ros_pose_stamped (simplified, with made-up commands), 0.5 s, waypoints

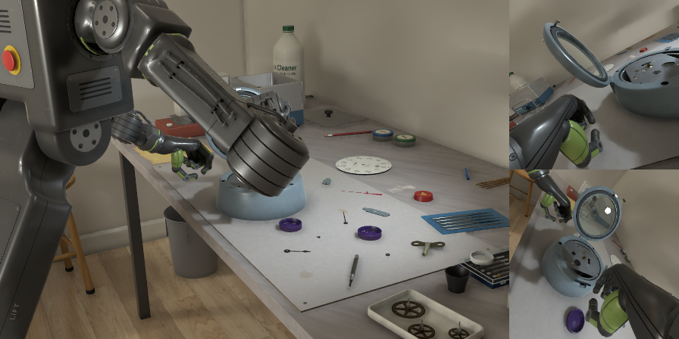R 360 -248 94, 15 -3 -99, 84 53 11, 2, tips 17 34 107, 19 60 108, 6 44 74, -9 41 66, -21 39 60. L 433 42 26, 22 -29 -93, -91 29 -31, 3, tips 17 -34 107, 18 -60 107, 6 -43 74, -10 -40 66, -21 -39 59. Base. Camera -620 -997 554, 73 60 -33, 62 -78 -4
right_pose: {position: {x: 0.3595, y: -0.2481, z: 0.0937}, orientation: {x: 0.485, y: 0.871, z: 0.023, w: 0.073}}
right_gripper: {position: 0.0024}
right_thumb: {thumb_x: 0.0173, thumb_y: 0.0343, thumb_z: 0.1066}
right_index: {index_x: 0.0185, index_y: 0.0597, index_z: 0.1076}
right_middle: {middle_x: 0.0062, middle_y: 0.0437, middle_z: 0.0741}
right_ring: {ring_x: -0.0095, ring_y: 0.0406, ring_z: 0.0660}
right_little: {little_x: -0.0215, little_y: 0.0393, little_z: 0.0596}
left_pose: {position: {x: 0.4330, y: 0.0424, z: 0.0257}, orientation: {x: -0.566, y: 0.803, z: -0.187, w: 0.007}}
left_gripper: {position: 0.0026}
left_thumb: {thumb_x: 0.0175, thumb_y: -0.0339, thumb_z: 0.1066}
left_index: {index_x: 0.0183, index_y: -0.0596, index_z: 0.1074}
left_middle: {middle_x: 0.0061, middle_y: -0.0434, middle_z: 0.0742}
left_ring: {ring_x: -0.0100, ring_y: -0.0402, ring_z: 0.0662}
left_little: {little_x: -0.0214, little_y: -0.0393, little_z: 0.0594}
base: {forward: 0.0000, left: 0.0000, turn_left: 0.000}

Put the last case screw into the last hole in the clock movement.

right_pose: {position: {x: 0.3548, y: -0.3010, z: 0.0850}, orientation: {x: 0.607, y: 0.792, z: 0.053, w: -0.030}}
right_gripper: {position: 0.0026}
right_thumb: {thumb_x: 0.0172, thumb_y: 0.0343, thumb_z: 0.1066}
right_index: {index_x: 0.0184, index_y: 0.0597, index_z: 0.1076}
right_middle: {middle_x: 0.0062, middle_y: 0.0438, middle_z: 0.0738}
right_ring: {ring_x: -0.0094, ring_y: 0.0406, ring_z: 0.0661}
right_little: {little_x: -0.0213, little_y: 0.0393, little_z: 0.0597}
left_pose: {position: {x: 0.4330, y: 0.0423, z: 0.0257}, orientation: {x: -0.566, y: 0.803, z: -0.187, w: 0.007}}
left_gripper: {position: 0.0029}
left_thumb: {thumb_x: 0.0173, thumb_y: -0.0337, thumb_z: 0.1067}
left_index: {index_x: 0.0182, index_y: -0.0598, index_z: 0.1075}
left_middle: {middle_x: 0.0060, middle_y: -0.0433, middle_z: 0.0734}
left_little: {little_x: -0.0211, little_y: -0.0393, little_z: 0.0595}
base: {forward: 0.0000, left: 0.0001, turn_left: 0.000}
